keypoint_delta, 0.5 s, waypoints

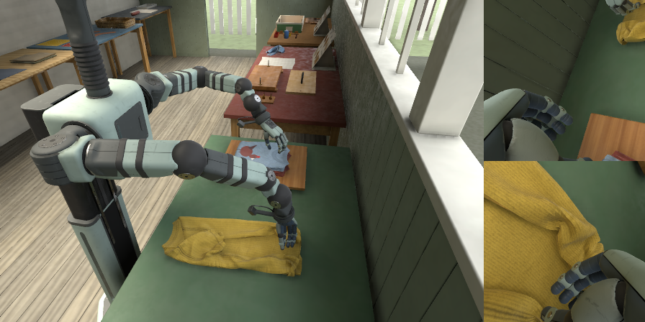R 118 765 620, -3 87 -50, 42 47 78, 14, tips 13 26 104, 18 53 105, 3 53 105, -11 53 103. L 118 647 999, 14 99 -4, -73 13 67, 40, tips 12 -13 104, 18 -66 105, 3 -65 105, -10 -66 102. Base. Camera 1610, -1 58 82, 100 2 0

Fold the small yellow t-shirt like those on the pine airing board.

R464435471502532553514518564t500499501i500500500m500500500r500500500 L500500500496500503503499497t501500500i500500500m500500500r500500500 B500500500
